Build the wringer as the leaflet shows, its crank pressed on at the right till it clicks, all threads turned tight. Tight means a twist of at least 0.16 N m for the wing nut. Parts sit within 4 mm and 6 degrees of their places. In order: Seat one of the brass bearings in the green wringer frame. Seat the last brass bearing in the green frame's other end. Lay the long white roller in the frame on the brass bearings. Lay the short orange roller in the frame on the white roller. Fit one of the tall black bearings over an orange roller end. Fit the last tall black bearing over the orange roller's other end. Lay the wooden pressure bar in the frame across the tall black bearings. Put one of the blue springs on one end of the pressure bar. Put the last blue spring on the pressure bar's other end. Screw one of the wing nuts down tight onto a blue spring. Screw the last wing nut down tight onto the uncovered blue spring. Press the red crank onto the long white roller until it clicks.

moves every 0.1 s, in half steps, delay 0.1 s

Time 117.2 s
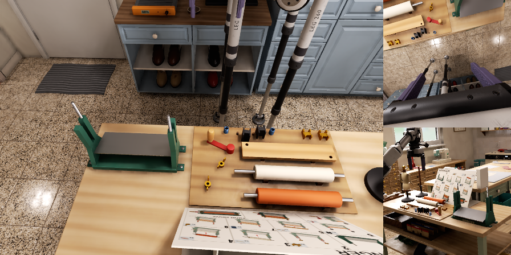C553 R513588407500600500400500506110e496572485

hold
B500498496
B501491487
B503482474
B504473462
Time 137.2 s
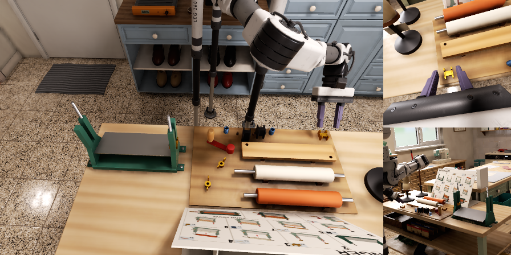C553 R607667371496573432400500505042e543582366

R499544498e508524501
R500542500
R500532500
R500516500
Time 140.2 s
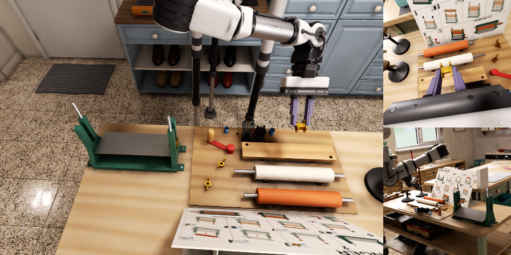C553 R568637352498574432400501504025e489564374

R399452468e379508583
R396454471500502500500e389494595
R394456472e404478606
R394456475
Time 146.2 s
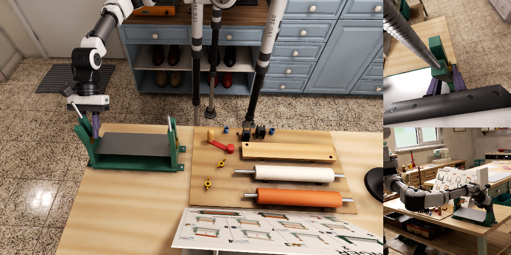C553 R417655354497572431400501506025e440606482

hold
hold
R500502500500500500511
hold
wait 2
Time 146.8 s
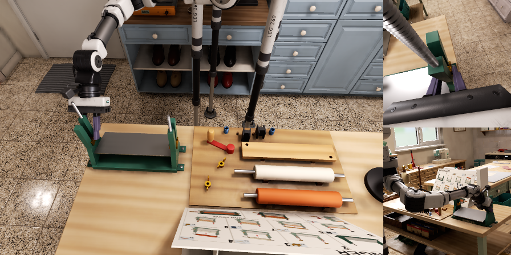C553 R417656354496572431400501506025e440607482

hold
hold
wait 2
R502492514
R503480531
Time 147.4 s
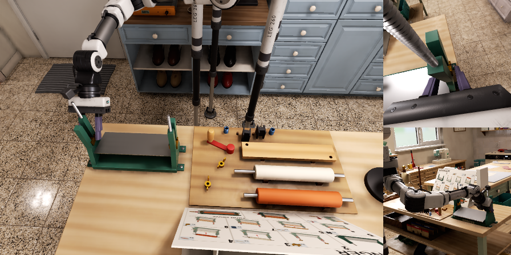C553 R418657354497572431400501506036e440607482

R510462557500502500500
R522448571502506499524e523464567
R550444558509514498500
R577444531513522497500
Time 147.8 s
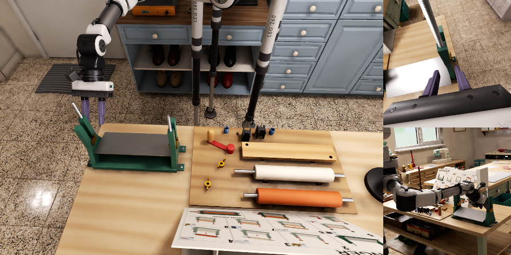C553 R421649366495573432400501509036e444603492

R597448512515528495500
R605452505513532494500
R608458500513532494500
R608462497513532494500e475448443
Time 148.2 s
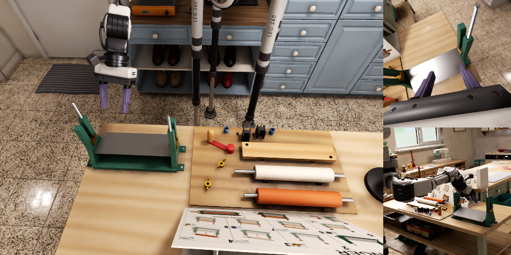C553 R441638369485580441404503529060e443592494

R610468493513532491500e471448420
R611474491513534491500e469450400
R614480489514534488500e471458383
R616486485514532488500e478462364
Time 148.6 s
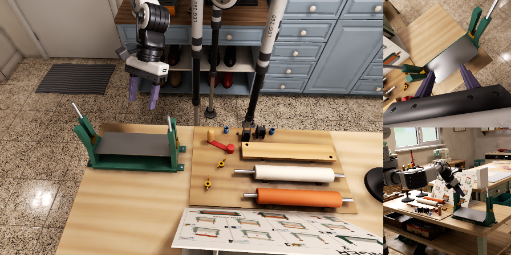C553 R463632368477586454413503550060e438582479

R616490482512532487500e490464350
R616494479511534488500e500466344
R616498479511534488500e515474339
R617504476512534487500e528486339
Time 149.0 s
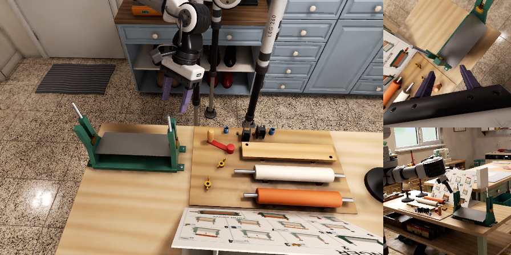C553 R486630365474591467428504569060e435574450

R617508473512532487500e539494346
R616512472511532485500e551500356
R614516470510532487500e560504367
R615518468508532485500e567508379
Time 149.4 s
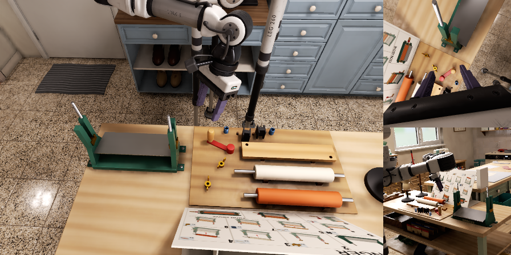C553 R509632359477595481446504584060e443572418

R612524465508532485500
R611528463508532485500
R608532460507530486500
R607536458507530486500e574532421
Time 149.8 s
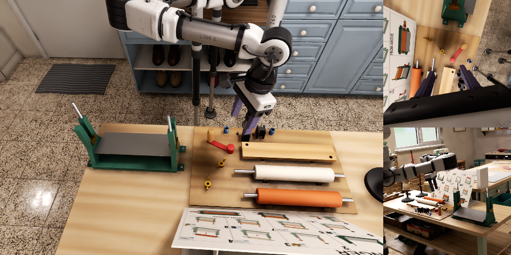C553 R532637352483598492467502594060e457575395

R604540455504528486500e575532431
R601544455504528486500e574536439
R599548452501528486500e575540446
R595554450501528486500e572546454
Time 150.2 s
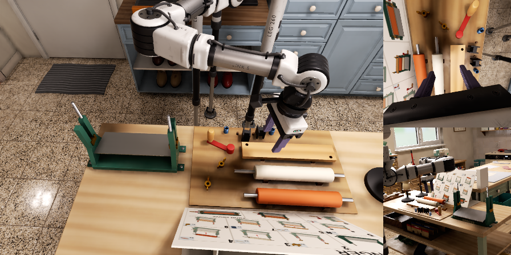C553 R553645343491600499487500599060e473582380

R587562451501524486500
R574566457501520489500
R547560472499514493500
R522546486e520524493
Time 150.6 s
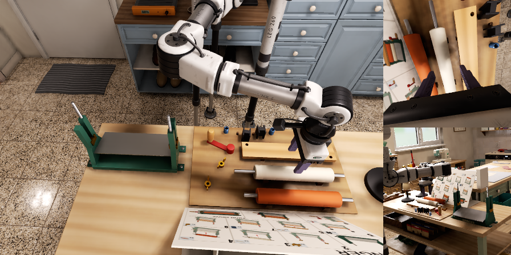C553 R570658334499600501504499600060e487592371

R503526495e504506499
R500508497499500498500e500498500
Re494502502
hold
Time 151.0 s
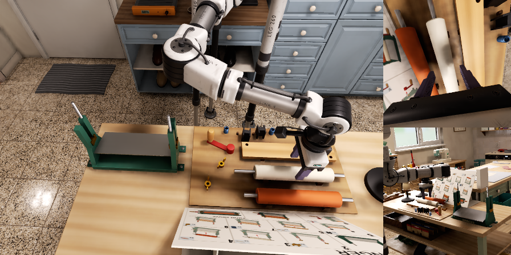C553 R572663333500600500505500600060e490595370

hold
hold
R502508499
R500518497
R500532497
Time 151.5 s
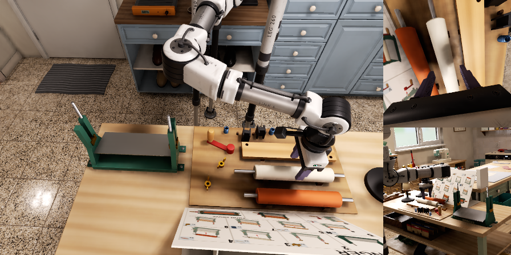C553 R572663333500600500505500600060e490595370

R500540497
R502544499499500498500
R500542500
R498536501
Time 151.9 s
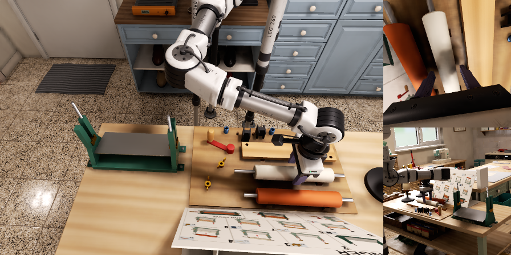C553 R572671333500600500505500600060e491600371

R500524500e504506499
R500512500
R500504500
hold
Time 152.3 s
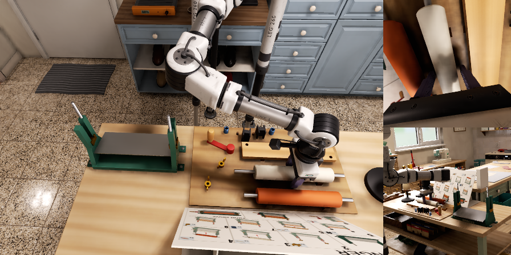C553 R572676333500600500505500600060e491602371

R500500500500500500475
hold
hold
hold
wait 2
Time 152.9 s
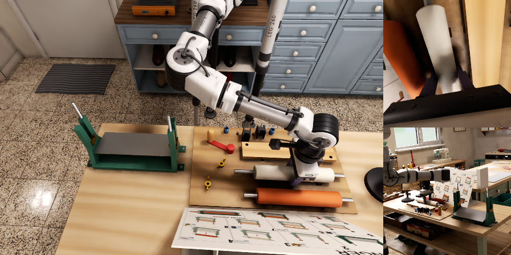C553 R572676333500600500505500600044e491602371

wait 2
R500484500
R498466501
R490434506
R475408514e468452509
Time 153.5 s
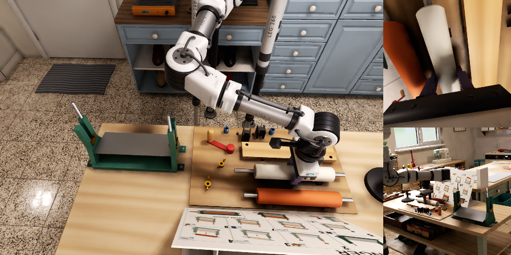C553 R572673333500600500505500600044e490601371

R454400526e450448519
R436410536e432452532
R424424544e425458541
R420428545
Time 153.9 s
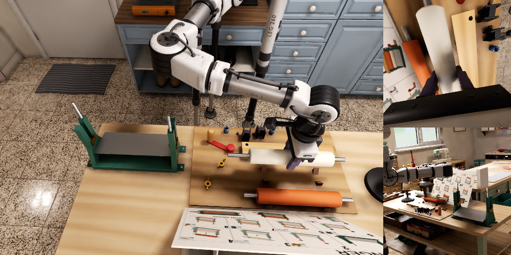C553 R563656338500600499505501600044e481592375

R418430546
R418432546e427464560
R416432546e430462566
R414434545500502500500e431466573
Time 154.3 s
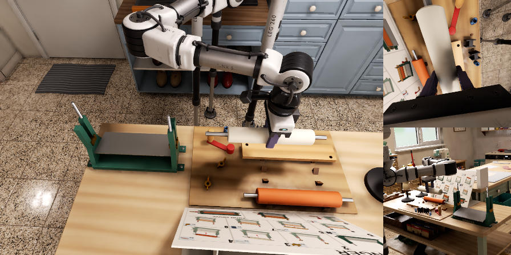C553 R547642347500600499505501600044e465585386

R412436542e435472577
R408440537e440476581
R402442534
R400446528e446480591
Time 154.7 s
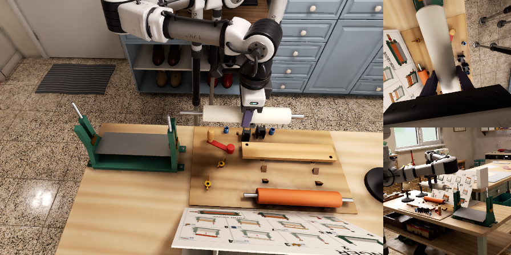C553 R529630355500600499506501600044e451579401

R396450520e456456596
R394454515e463458595
R392460509e468478588
R390466504e474500575
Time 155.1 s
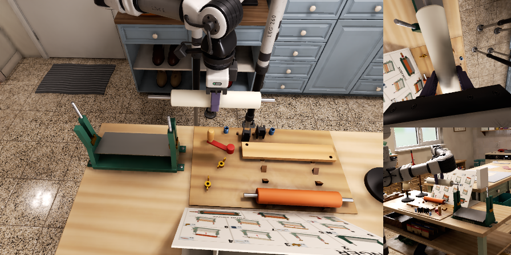C553 R509620360500600499506501600044e442573420

R388470499e479504565
R388476493e488484560
R389480487e495470552
R389484482e497478539
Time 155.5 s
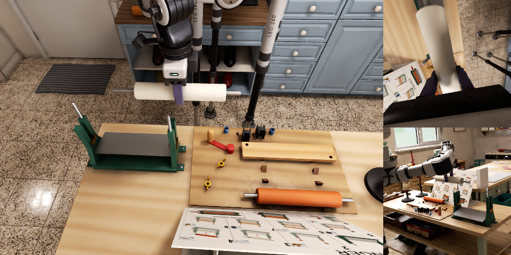C553 R486615359501600500506500600044e437572435

R388488477e497496524
R391496475e496508511
R397506475e497510503
R410514478e497514497
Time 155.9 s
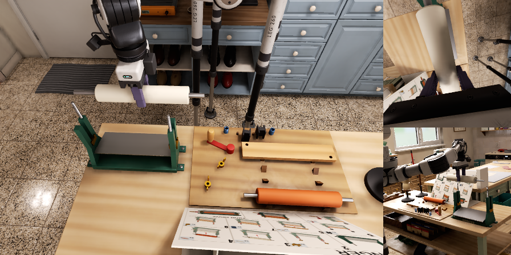C553 R464613355501600500506500600044e437571440

R439524484e497516497
R471528491e497516497
R493518495e499508498
Re500502500
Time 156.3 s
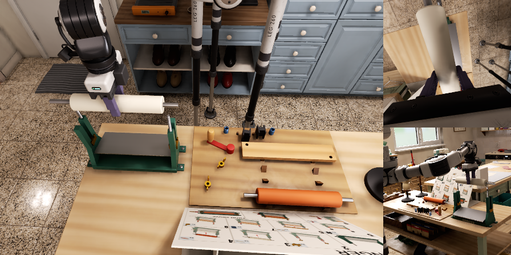C553 R450618352500600499506501600044e436574440

hold
hold
hold
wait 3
R498508501
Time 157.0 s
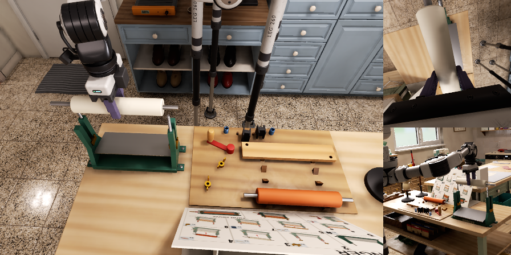C553 R450619351500600499506501600044e436574440

R497522503
R497538503503498500500
R498548501
R500564500e495532504
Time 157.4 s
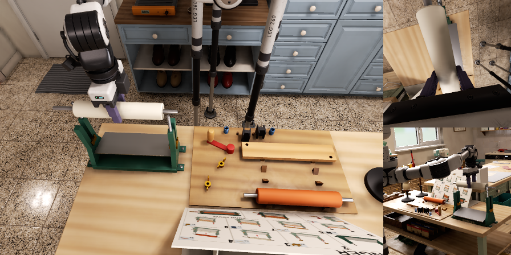C553 R450625352500600500505500600044e436577440

R498576501e495536507
R498582501e497534505
R501580502
R501574502
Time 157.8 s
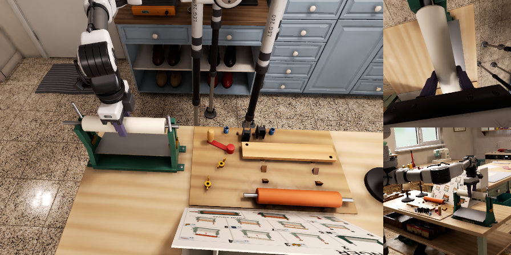C553 R449641352500600500505500600044e435584441

R500562500
R500546500
R500532500
R500522500e500506503
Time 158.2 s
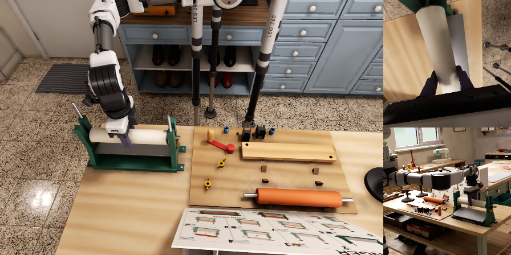C553 R449653352500600500505500600044e435592441

R500516500
R500508500
hold
hold
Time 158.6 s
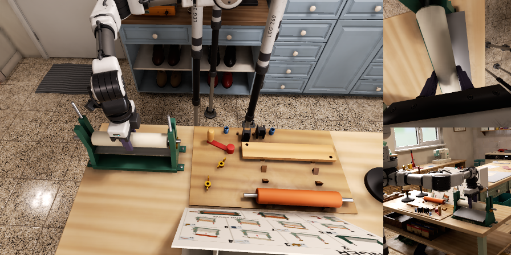C553 R449657352500600500505500600044e435593441

hold
hold
R501498502500500500510
hold
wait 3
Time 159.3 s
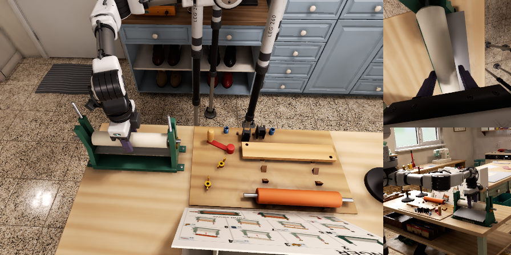C553 R450657352500600500505500600054e435593441

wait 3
R500484500
R500462500
R500428500
R500402500
R502386499e501438502
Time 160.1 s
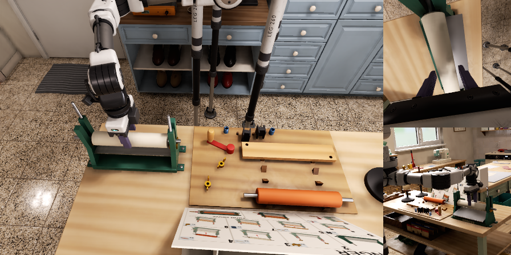C553 R450650352500600500505500600054e435590441

R513390500500500500506e505436493
R549420495e507452484
R589458490e508474472
R612486486e510484457
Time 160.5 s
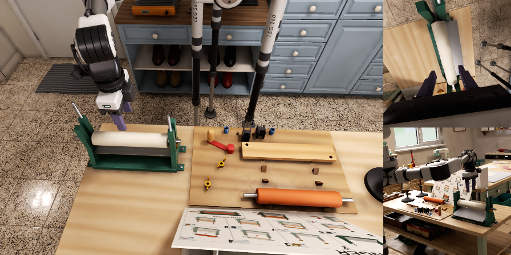C553 R453629352500600500505500600054e435579440

R619500485
R619506485
R619510482
R616514479e524498429
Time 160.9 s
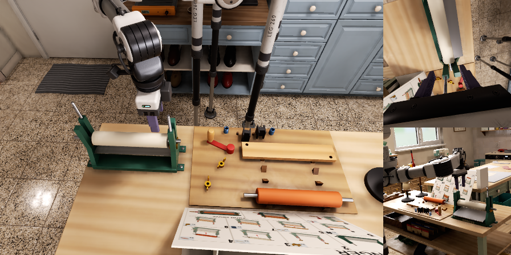C553 R477627349500600500505500600060e438577430

R615516475e530494424
R614518473e536498419
R614522470e540504418
R612526467e548508414
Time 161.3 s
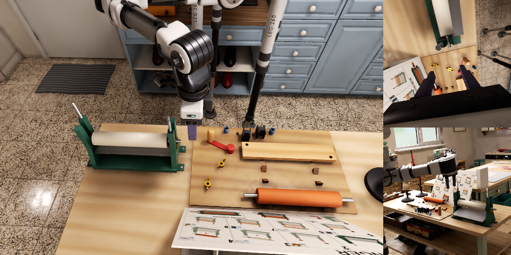C553 R500630344500600501505499600060e444576414

R609528464e553506418
R609530461
R607532458
R605534457
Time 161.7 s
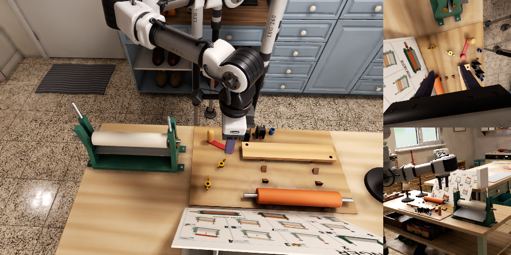C553 R523636337500600501505499600060e455578397

R603538454e577520426
R601542452e583516431
R600544451497502500500
R597546451
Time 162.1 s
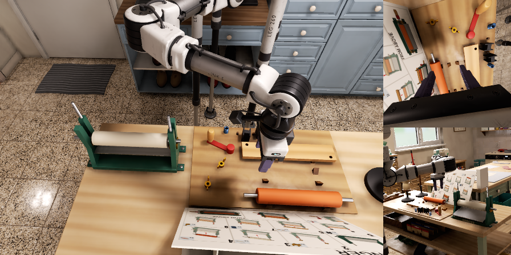C553 R544644328500600501505499600060e471582381

R595546450
R590552452e593530455
R581558457e586528465
R553554470
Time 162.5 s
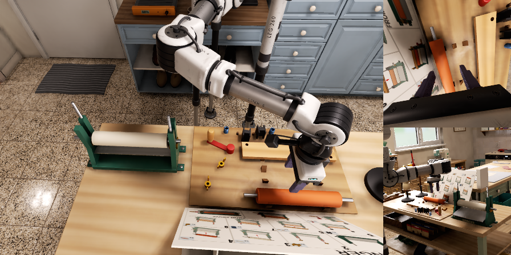C553 R563653318500600500506500600060e490588370

R525544483
R505524493500500500500
hold
hold
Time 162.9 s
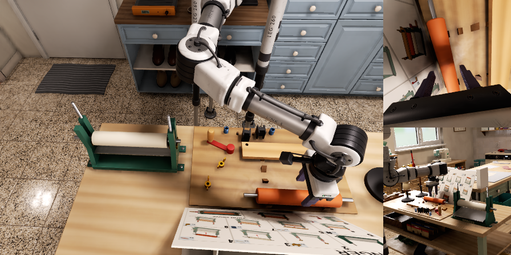C553 R571662314500600500506500600060e499593367

hold
hold
R500508500
R500518500
R500532500499498498500
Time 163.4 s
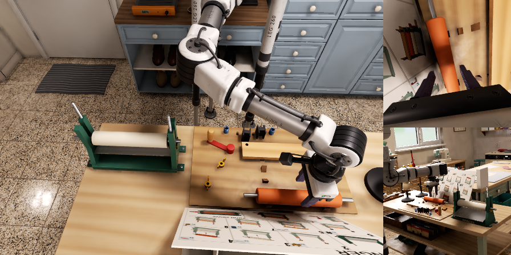C553 R571663314500600500506500600060e499593367

R500540500
R500546500e501516502
R500546500e507516499
R500536500
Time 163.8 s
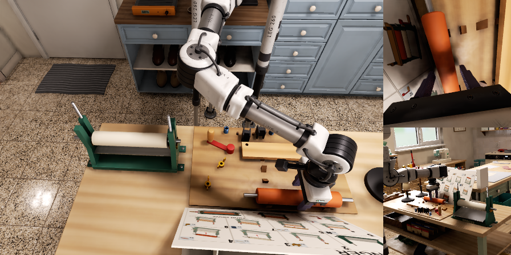C553 R571671314501600499505501600060e499597367

R498526501
R500512500
hold
R500500500
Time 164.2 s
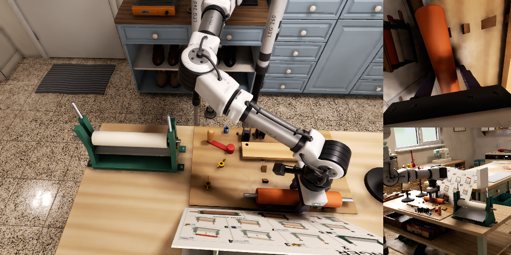C553 R571676314500600499505501600060e499600367

R500500500500500500475
hold
hold
hold
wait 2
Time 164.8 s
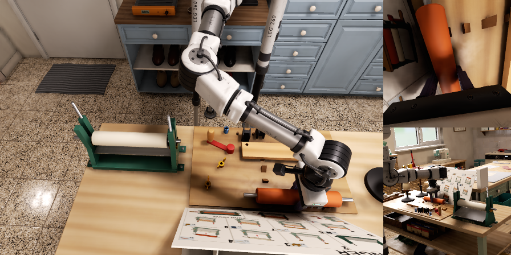C553 R571676314501600499505501600044e500600367

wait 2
R500484500
R498462501
R487428503
R474402509e468450506
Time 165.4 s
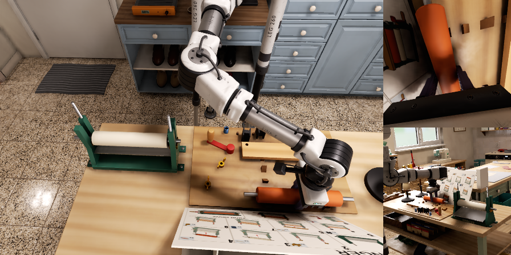C553 R571673314500600499505501600044e499599367

R455392512e449440515
R439398518
R425410523
R422408522e432448535
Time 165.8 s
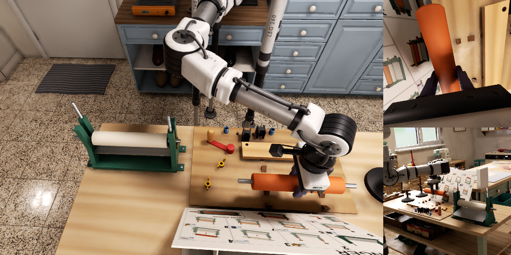C553 R563654317500600499505501600044e489589370

R420414527e432452540
R417416526e433456545
R413422527e434462549
R410424527e435464553
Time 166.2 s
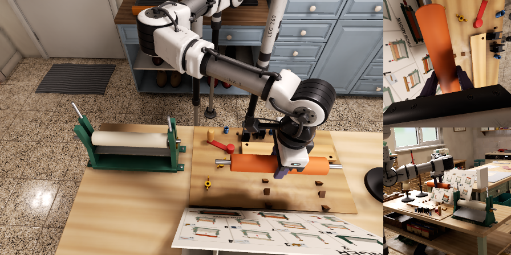C553 R547637322500600499505501600044e475580378

R407430530e438468556
R404434530e439472561
R400442531e441472566
R397446530e444478569
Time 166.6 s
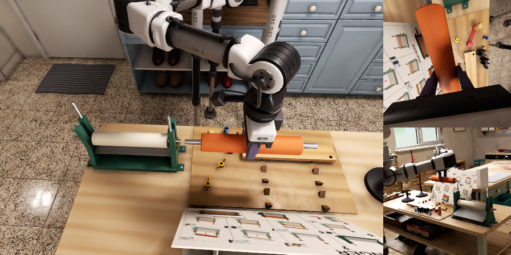C553 R528624328500600499505501600044e462573390

R395454535e445482574
R392460534e449490573
R391470536e453496572
R390478534e456500575
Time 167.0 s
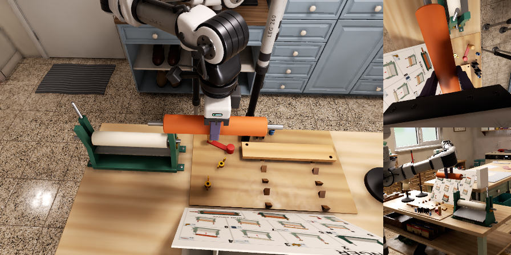C553 R507615334500600499505501600044e451570405

R388486535e460504574
R388494535e465508572
R388496535e470502573
R388496535501502502500e479478576
